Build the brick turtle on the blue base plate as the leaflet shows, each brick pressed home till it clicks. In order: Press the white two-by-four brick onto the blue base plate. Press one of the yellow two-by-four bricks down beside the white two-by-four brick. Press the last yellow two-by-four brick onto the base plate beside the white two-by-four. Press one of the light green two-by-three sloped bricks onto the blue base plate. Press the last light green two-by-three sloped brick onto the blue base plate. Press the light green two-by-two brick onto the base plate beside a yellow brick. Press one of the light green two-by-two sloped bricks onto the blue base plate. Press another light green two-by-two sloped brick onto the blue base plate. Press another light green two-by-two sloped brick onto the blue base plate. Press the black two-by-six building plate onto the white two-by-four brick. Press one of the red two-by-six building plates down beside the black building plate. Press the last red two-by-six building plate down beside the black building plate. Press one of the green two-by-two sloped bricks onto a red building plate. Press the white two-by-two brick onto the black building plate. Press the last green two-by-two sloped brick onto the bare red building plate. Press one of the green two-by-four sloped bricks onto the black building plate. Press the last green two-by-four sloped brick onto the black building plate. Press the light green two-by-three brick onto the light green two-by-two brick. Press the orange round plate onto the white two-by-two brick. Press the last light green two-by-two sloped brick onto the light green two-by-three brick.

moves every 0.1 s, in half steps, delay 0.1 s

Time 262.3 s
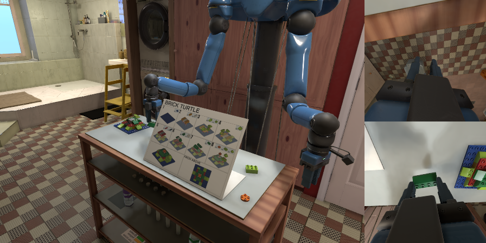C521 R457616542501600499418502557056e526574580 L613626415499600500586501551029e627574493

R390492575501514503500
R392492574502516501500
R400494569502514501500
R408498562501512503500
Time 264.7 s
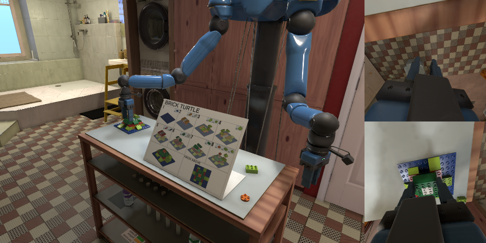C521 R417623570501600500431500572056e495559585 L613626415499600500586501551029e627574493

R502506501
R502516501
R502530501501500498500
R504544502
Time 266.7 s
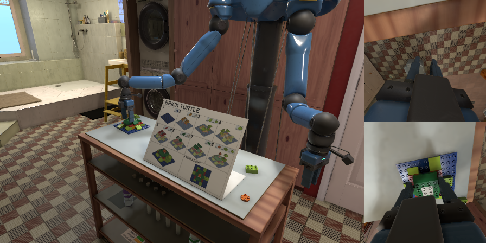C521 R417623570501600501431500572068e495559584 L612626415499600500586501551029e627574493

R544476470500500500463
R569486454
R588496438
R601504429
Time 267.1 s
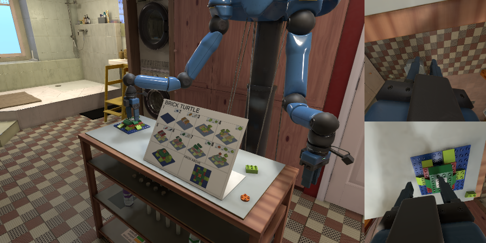C521 R429619562501600501431500572068e503564583 L613626415499600500586501551029e627574493

R608508426
R608510424
R608510424
R608510424
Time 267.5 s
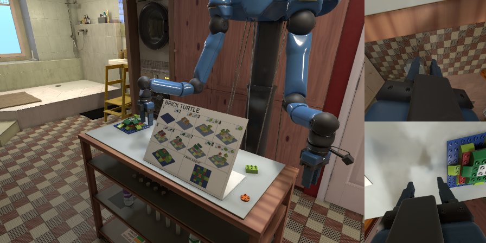C521 R452621546500600501431499572054e521573581 L613626415499600500586501551029e627574493

R608512424
R608512424
R608510424
R607510423
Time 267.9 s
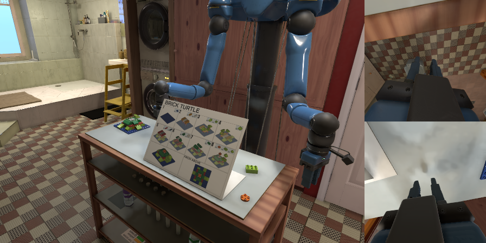C521 R476623529500600501431499572031e534576580 L613626415499600500586501551029e627574493

R607510421
R609510422
R607510421499504497500
R606508420499512497500
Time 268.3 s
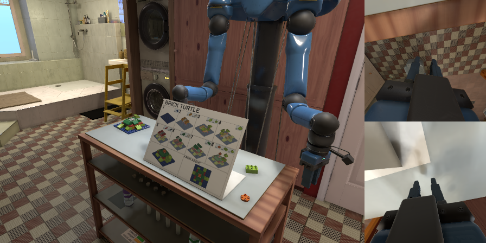C521 R500625512500600501431499572031e541577579 L613626415499600500586501551029e627574493

R605504418498520499500
R604502415498530499500
R603500412498538499500
R601498411498544499500
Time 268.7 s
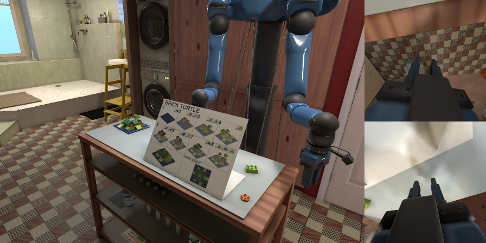C521 R523626494501600501445500584031e544576572 L613626415499600500586501551029e627574494

R601498411498546499500
R601498411498546499500
R601496411498546499500
R601496411498546499500
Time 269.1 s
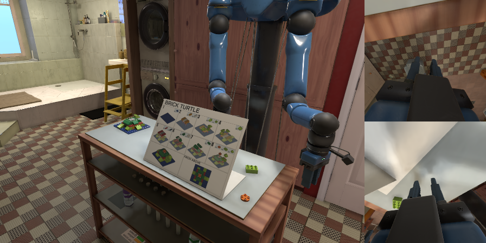C521 R545626476500600500476500597031e549571557 L613626415499600500586501551029e627574494

R601498411498546499500
R592500420498540499500
R577502433498534499500
R552506452498526499500
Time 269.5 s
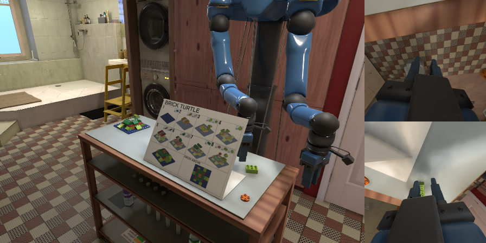C521 R565626458500600500508500600031e557560539 L613626415499600500586501551029e627574494

R532508471498516499500
R513508486
R503506495
hold
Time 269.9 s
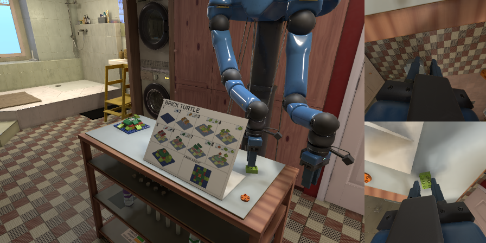C521 R571628453500600499518501598031e561552530 L613626415499600500586501551029e627574494

hold
R500500500
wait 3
R501504503
R501510503
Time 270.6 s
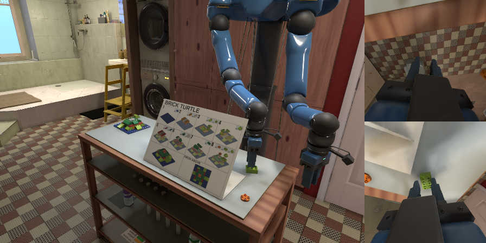C521 R571628452500600499518501598031e561552530 L613626415499600500586501551029e627574493

R501516503
R502516501
R502514501
R500508500
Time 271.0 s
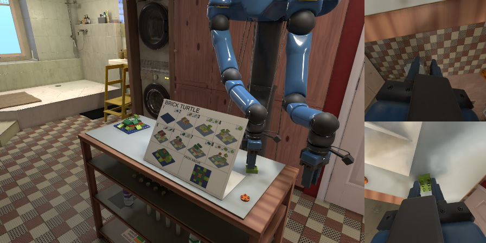C521 R572631453500600499518501598031e561551530 L613626415499600500586501551029e627574493

hold
hold
R500500500500500500483
hold
hold
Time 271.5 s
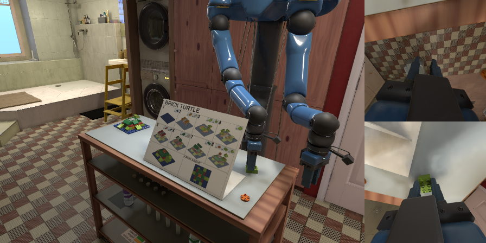C521 R572632453500600499518501598031e561551529 L613626415499600500586501551029e627574493

hold
hold
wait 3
R500494500
R499486502
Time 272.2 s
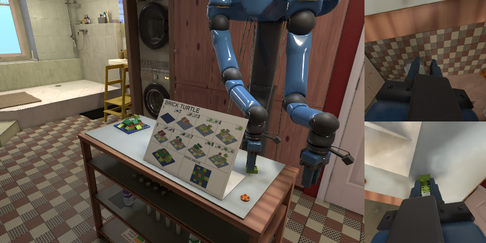C521 R572632453500600499518501598025e561551529 L613626415499600500586501551029e627574493

R493476505500496500500
R485468513500492500500
R472466526500488500500
R455466538500480500500
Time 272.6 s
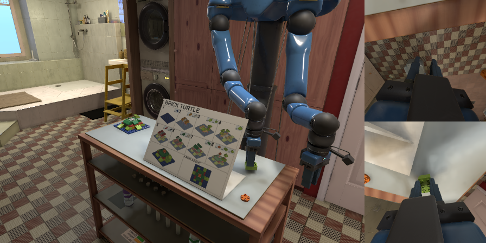C521 R571628454500600499516501599025e560554533 L613626415499600500586501551029e627574493

R436470553502472501500
R421476566502464501500
R406486579502458501500
R398494586502454501500
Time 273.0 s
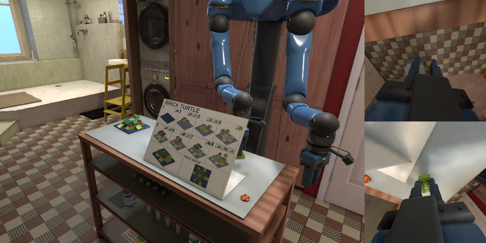C521 R557621465500600499494501600025e554565546 L613626415499600500586501551029e627574493

R394496589502452501500
R394496589502452501500
R394496590502454501500
R394496589502454501500
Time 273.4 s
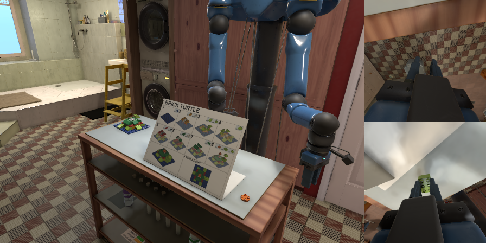C521 R534619484501600499460501592025e547573562 L613626415499600500586501551029e627574493

R394496589499452502500
R393496588499452502500
R392496590502452501500
R394496590504452502500
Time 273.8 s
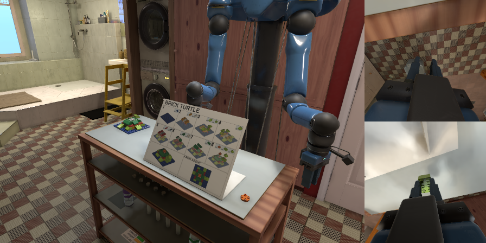C521 R511618503501600499431502572025e543577575 L613626415499600500586501551029e627574493

R394496590501452503500
R393496588501452503500
R393496588502452501500
R392494590502452501500
